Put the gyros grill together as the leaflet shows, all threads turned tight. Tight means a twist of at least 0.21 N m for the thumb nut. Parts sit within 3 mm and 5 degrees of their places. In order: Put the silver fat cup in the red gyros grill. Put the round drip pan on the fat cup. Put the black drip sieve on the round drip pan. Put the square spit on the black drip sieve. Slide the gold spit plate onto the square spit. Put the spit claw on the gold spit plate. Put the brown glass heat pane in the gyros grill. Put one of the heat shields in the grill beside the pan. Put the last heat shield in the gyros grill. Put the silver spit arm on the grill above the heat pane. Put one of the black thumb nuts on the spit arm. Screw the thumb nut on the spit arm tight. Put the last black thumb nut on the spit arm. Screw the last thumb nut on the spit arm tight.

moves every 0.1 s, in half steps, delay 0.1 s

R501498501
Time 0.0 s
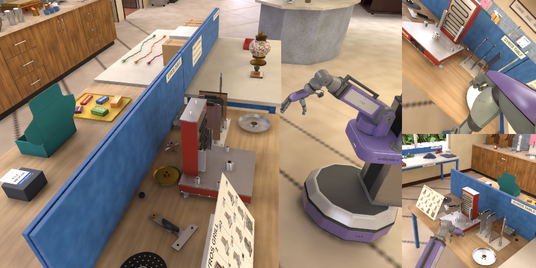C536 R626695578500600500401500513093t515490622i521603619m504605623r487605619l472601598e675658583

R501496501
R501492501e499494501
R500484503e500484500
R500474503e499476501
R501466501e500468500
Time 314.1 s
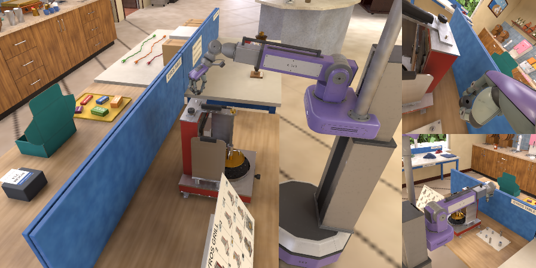C536 R497659571500600501415501447022t515526622i525563623m506564623r492528564l483531557e542612583

R503438410499482501500
R503442407500482500500
R502444405499482499500
R499448402499482499500
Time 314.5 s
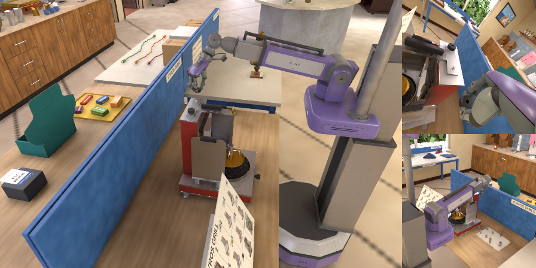C536 R497647553500600501423500436022t515526622i525563623m506564623r492528564l483531557e541602570

R499462405497484500500
R501482412499486501500
R502504439499490501500
R502518470
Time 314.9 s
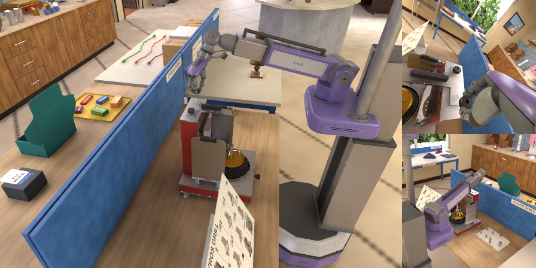C536 R497640534500600500431500428022t515526622i525563623m506564623r492528564l483531557e538595556

R501520496
hold
hold
R503498503
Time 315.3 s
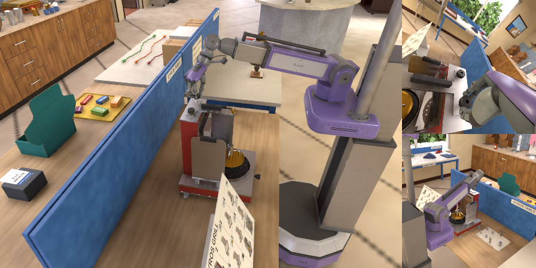C536 R496643530500600500432500426022t515526622i525563623m506564623r492528564l483531557e537598553

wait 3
R503500503
hold
hold
R503498503
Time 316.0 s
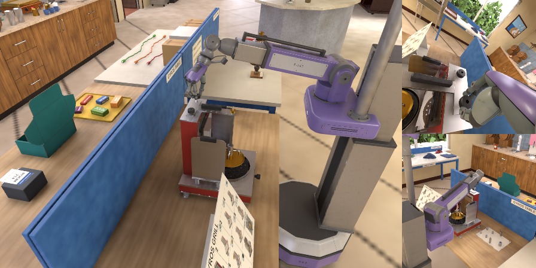C536 R497643530500600500432500426022t515526622i525563623m506564623r492528564l483531557e538599554

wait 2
R499502501500500497500
R496506501501500496500
R496510501501500496500
R500512503
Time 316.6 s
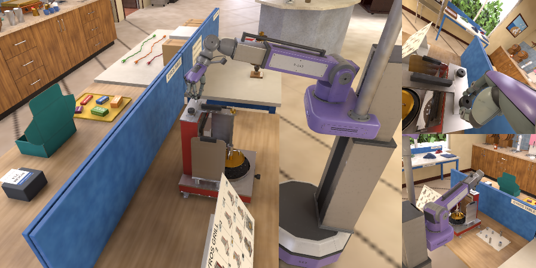C536 R496644530501600500432501426022t515526622i525563623m506564623r492528564l483531557e536599553

R503512503
R503510503
hold
Rt503523492i497488497m500492497
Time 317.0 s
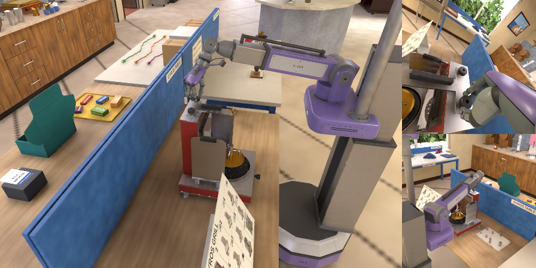C536 R496647530502600501432502426022t515526622i525563623m506564622r492528564l483531557e536601553

hold
hold
R503502503501540499500
R503502503503582500500
R503502503503606500500
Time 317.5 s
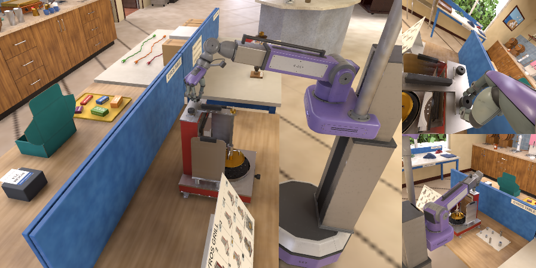C536 R496647530503600501421503438022t515527622i524563623m507564622r492528564l483531557e537601552

R503502503503608503500
R503502503503610503500
R503502503504608501500
R503502503503610500500
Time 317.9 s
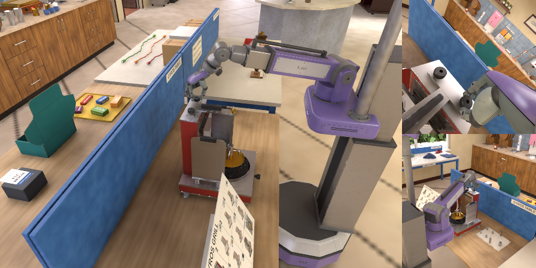C536 R496647530502600500400502507022t514527622i524563623m507565623r492528564l483531557e547601538

R503502503503608500500
R504502501503610500500
R503502500503608500500
R503502500503608500500
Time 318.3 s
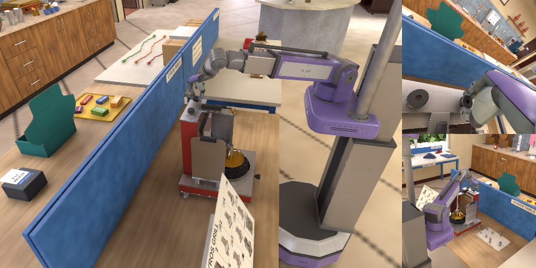C536 R496647530502600500431502572022t514527622i524563623m507565623r492528564l483531557e542601522

R503502500503610500500
R503502500504608499500
R501502499503600500500
R501502499501566499500
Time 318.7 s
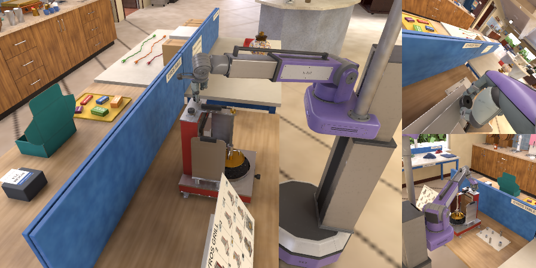C536 R496647531501600501497500600022t514527622i524563623m507565623r492528564l483531557e526601511

R501502499500530500500
Rt506522492m499489496
hold
hold
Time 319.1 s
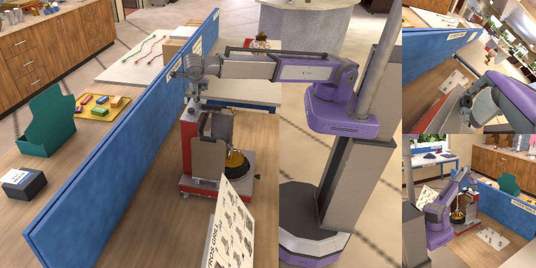C536 R496647531501600501518499598022t513527622i524563623m506565623r492528564l483531557e518601510

R503502503t503512497i499494499m500495498r500500499
R503500506497498503500t499500500i500499500m501500500r500500501
R503500506497496503500t499499500i500501500m500501500r499500500
R503500503499486501500m500501500r500500499
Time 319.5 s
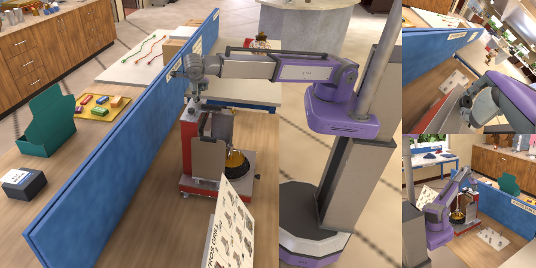C536 R496647531500600500517500598024t514525622i524564623m507565623r492528565l483531557e518601510

R503500503500450500500t500500499i500501500m500502500r500500499
R503498503500412500500i500501500m500502500
R503498503500388500500t500496500i500506500m500505500r500500501l500500501
R503496503500382503500t500496500i500508500r499501506l500500502
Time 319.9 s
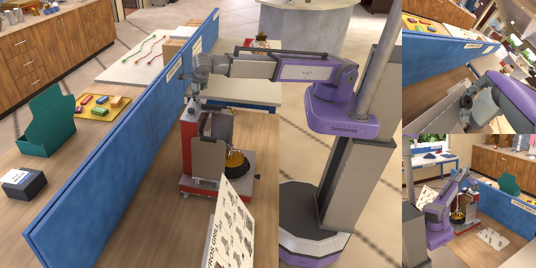C536 R496647531501600500477501597028t514524621i524565623m507568623r493528565l483531557e527601512

R503498503500382503500t501496500i500506500l500501509
R504498501499382501500t501500500l500500506
R504498501499380501500t501502500r500501504l500500506
R503496503497380503500r500501503
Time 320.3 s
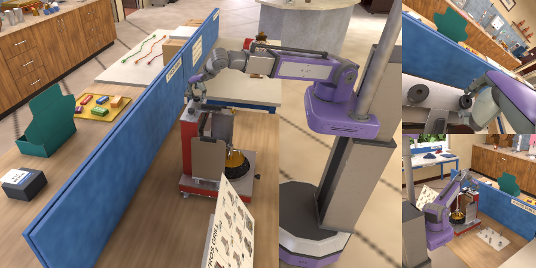C536 R496647531502600500414501551036t514521622i524572623m507572623r492529571l483531563e544602524

R501496504497382503500r500501503
R500496503497382503500r500501503l500501502
R500496503497382503500r500501503l500501502
R500496503499382501500r500501503l500501502
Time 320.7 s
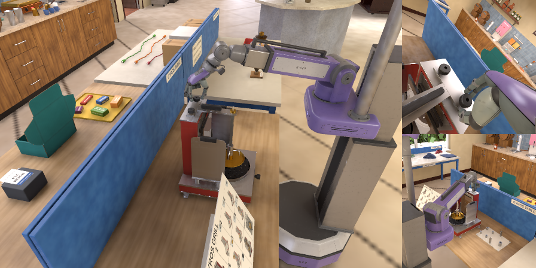C536 R496647531501600501404501473034t515522622i524572623m507572623r492531575l482531566e547602542

R500496503499380501500l500501504
R500496503497388500500l500501504
R500496503497426500500
R501498501497468500500
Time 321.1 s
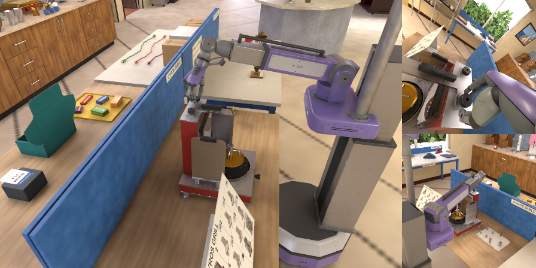C536 R496647531500600501450501414034t515522622i524572623m507572623r492532578l482532570e534601556

R504498501
hold
hold
R501498501499502499500t500503501i500493500m500496500
Rt500504501i500492500m500495500
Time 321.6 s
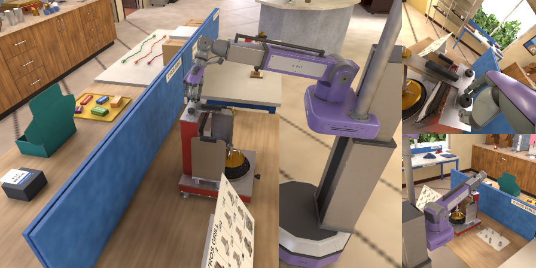C536 R496647531500600500456500410034t515522622i524572623m507572623r492532578l482532570e530601557

R503498503500504500500t500505500i500491499m500495500
R503498503500504500500t500506500i499496500m500495500
R503498503500508500500t500506500m500499500
R503498503500518500500t500501500i499496500
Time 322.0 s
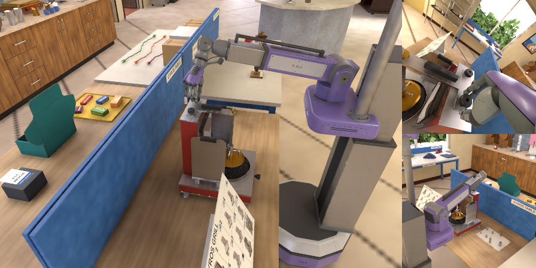C536 R496647531500600500454500411025t515527622i525567623m507567623r492532578l482532570e530601557

R503498503500550500500t501508497i499491498m499495498r500499498l500500499
R503500503500586500500t502515494i498488497m499490496r500499496l501499497
R503498503501608501500t503521492i498485497m499488496l501499496
R503498503501614501500r500499496l502499496
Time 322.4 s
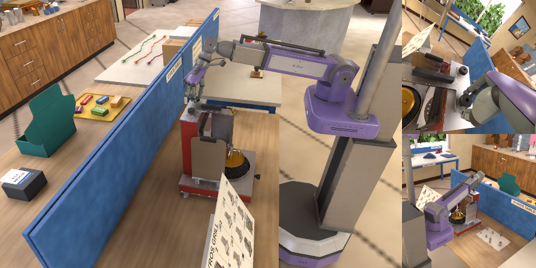C536 R496647531501600500428501430023t514528622i524567623m506566623r492531577l482532569e537602554

R503498503501614501500r500499496l502499496
R503498503501614501500r500499496l501500496
R503498503501614501500m500492497r500499496l501499496
R500498503501614501500r500499496l501499496
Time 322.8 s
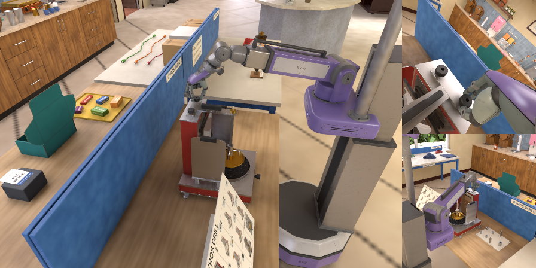C536 R496647531501600499400501501021t514528622i525565623m506564623r492530573l484531564e548602539

R500498503500614500500r500499496l500500496
R500498503500614500500i497488497r500499496
R500496503501614499500r500499496
R500496503501614499500t505522492r500500496l500501498
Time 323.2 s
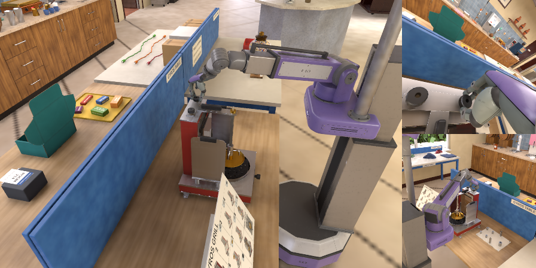C536 R496647531500600499429501571021t513527622i525564623m506563622r492529568l484530559e542602522

R500498503501614499500
R500498503501606499500
R500496503501570499500i498490497m500494497r500500497
R500496503500530497500
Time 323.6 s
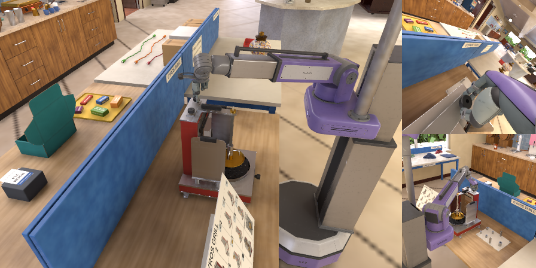C536 R496647531499600500498500600021t512527622i524563623m506563622r492529565l483531557e525601511

hold
R500496503499500499500
hold
Rt504512497i499495499m500497499r500500499
R501498504t500499500i500499500m500499500r500500501
R501498504500496500500i500501500m500501500r500500501
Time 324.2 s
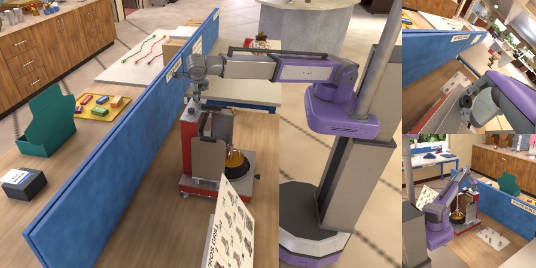C536 R496647531500600500512500599022t512527622i524564623m506564622r492528564l483531556e521601511

R500498503499492499500r500500499
R501498501499470499500t501501500i500502500m500502500r500500499
R501498501499430501500t501500500i500502500m500502500
R503498503499400501500t501496500i500505500m500505500r500500501
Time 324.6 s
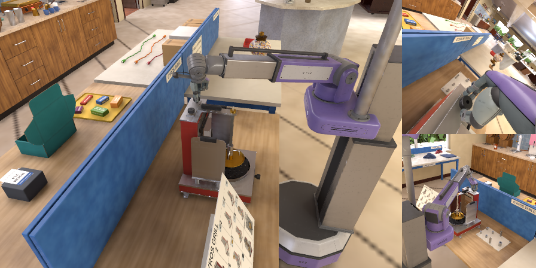C536 R496647531500600500504500600026t511524622i524565623m506565622r493528564l483531556e522601511

R504498501500386500500t501496499i500507500m500505500r499501505l500500502
R504498501500386500500t502498499m501504500l499500507
R503500500499384501500t502501500l499500510
R503498503499384501500t502503500m501501500r500501504l500500510
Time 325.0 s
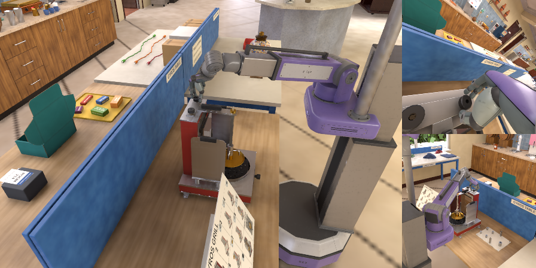C536 R496647531501600500437501578035t513521622i524571623m506570622r492529568l483531559e540601519

R503498503497384503500l500501507
R503496503497384503500r500501503l500501506
R501498501497386503500r499501503l500501502
R500496503499384501500r499501503l501501502
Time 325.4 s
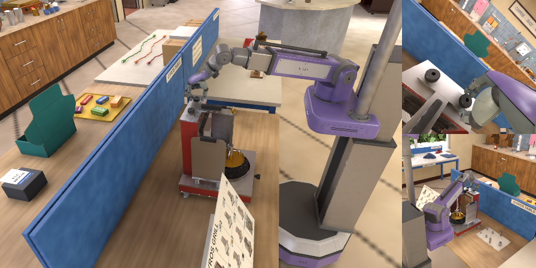C536 R496647531501600500400501510033t515523622i524572623m507571622r492530573l482531568e548602536

R500498503499384501500r499501503l501501502
R500496503497384500500
R501498501497384500500
R501496501497408500500
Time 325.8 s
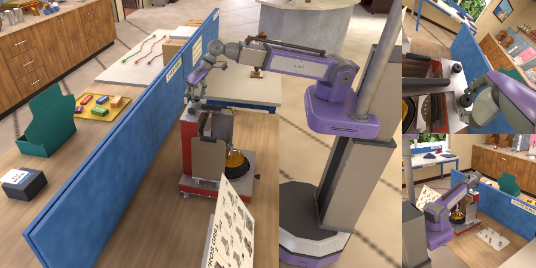C536 R496647531501600502423501436033t515523622i524572623m507571622r491532577l481532570e540602552

R501496501497450500500
R503496503496484499500
R503498503
hold
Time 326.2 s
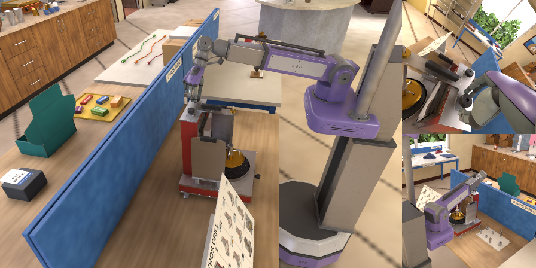C536 R496647531500600501455500411033t515523622i524572623m507571622r491532578l481532571e530601557

R501498501500500500500t500501500i499496499m500499500
Rt500504500i499492499m500496500
R501498501500502500500i500494500
R501498501500504500500t500504500i500501500m500496500
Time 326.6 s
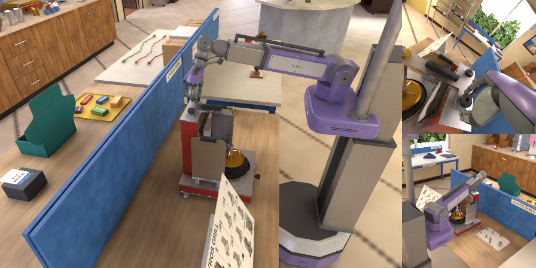C536 R496647531500600500455500411029t515525622i524569623m507569622r491532578l481532571e530601557

R503498503500504500500t500504500m500496500
R503498503500508500500m500501500
R503498503500518500500t500501500i500497500m500499500
R503498503500550500500t501507497i499493499m499495498r500499498l501500498
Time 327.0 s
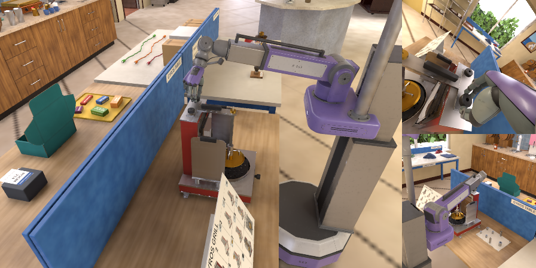C536 R496647531501600500451500413026t515528622i524570623m507568623r491532578l481532571e531601557

R504498501500586500500t502514495i499490498m499492497r500499496l502499496
R504498501500608500500t502512496i499493499m499494498
R503498500501614501500t502513496i499492499m500494498r500499496l502500496
R503496500501614501500t503515495i499491498m500493498r500499496l502500496
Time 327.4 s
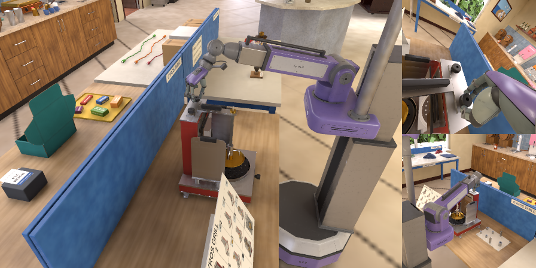C536 R496647531502600500411501454023t514529621i524568623m506566622r491531575l482531567e541602551

R501496501501614501500t503517494i499490498r500499496
R501498501501614501500t504519493i498489497m500492497r500499496l501499496
R501498501501614501500t504520493i498489498m500492497r500499496l501499496
R499498501501614501500r500499496
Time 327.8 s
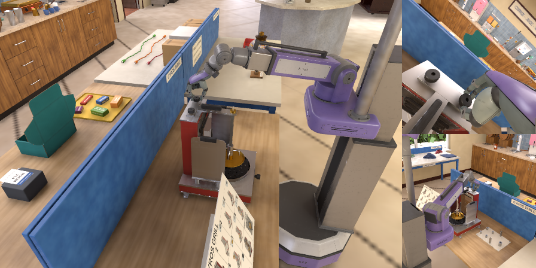C536 R496647531501600499404501529022t514529621i524567623m506565622r491530571l483531562e548602534

R499496501503614500500r500499496l501500497
R499496501503614500500r500500496
R497498503503614500500r500500496l500501498
R499498504501614499500
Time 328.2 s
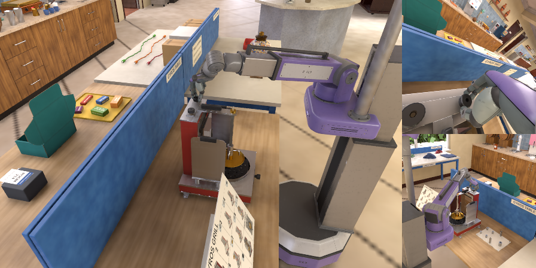C536 R497647531500600499452501588022t513529621i524566623m506565622r492529567l483530558e539601518

R499498504501608499500r500500496
R499496504501572499500
R497496506501530499500
hold
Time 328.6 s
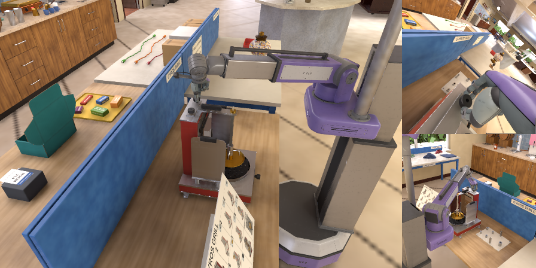C536 R496647530499600500510500600022t512528621i524566623m506565622r492529564l483531557e522601511

Rt507521493i499491498m500494498
hold
Rt504511497i499496499m500497499r500500499
R499498504t499500500i499500500m500500499r500500501l500500501
R499498504500498500500t500499500i500501500m500501500r499500500l500500499
R500498503500494500500i500501500r500500499l501500500
R501498501500470500500t501501499i500502500m500501500r500500499l501500500
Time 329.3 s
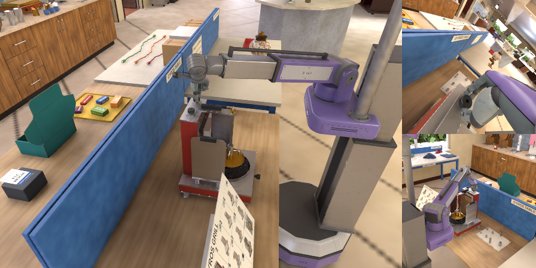C536 R496647531500600500510500599025t511525622i523566623m506565622r492529565l482531557e521601511

R501500501500432500500t501501499i500502500m500502500
R503498503500400500500t501498500i500504500m500504500
R503498503500386500500t501497500m500504500
R504498501499384501500m500502500
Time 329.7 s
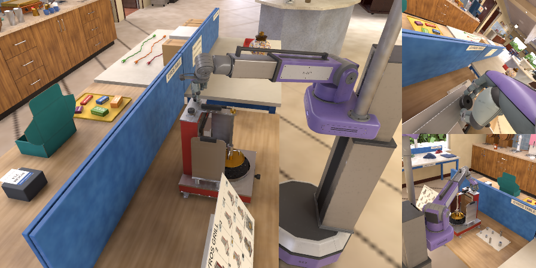C536 R496647531501600500471500596029t512524621i523568623m506567622r492529565l483531556e531601514

R504498501499386501500t501499500m500501500r500500503l500500502
R503498503499384501500t501500500i500501500m500501500r500501507l500499506
R503496503499386501500t502501500m500501501r500501505l499500507
R503496503497384503500m500502501r500501503l500501510
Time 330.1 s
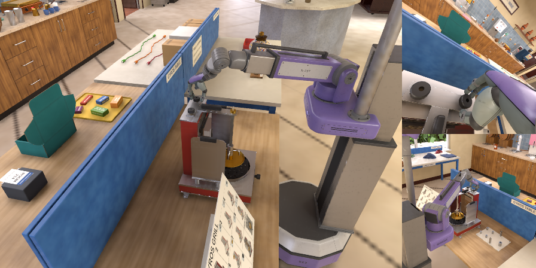C536 R496647531502600500412501547033t513522622i523571623m506570622r492529567l483531558e546602527

R503496503497384503500r500501503
R500498503497384503500l500501505
R500498503499384501500r499501503
R500498503497386500500r499501503l500501502
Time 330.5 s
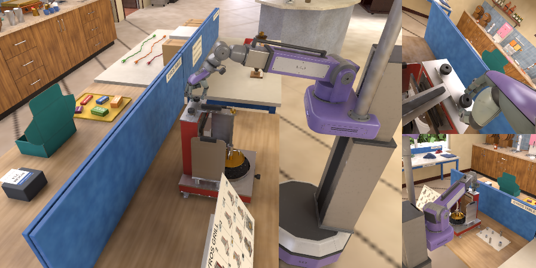C536 R496647531501600501405501470034t515523622i523571623m506572623r492530573l482531567e546602545

R501496501497384500500r499501503l500501502
R501496501497408500500l500501502
R501496501497448500500r500500502
R503498503l501500501
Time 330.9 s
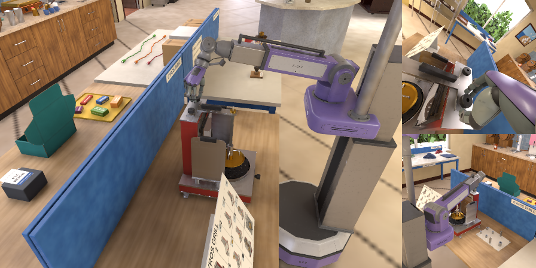C536 R496647531500600501449501414033t515523622i523571623m506572623r491531577l481532569e532601556

Rl501500501
Rl501500501
Rt500501500i500499500m500498500
Rt500504500i500496500m500495500
R501498501500502500500m500495500
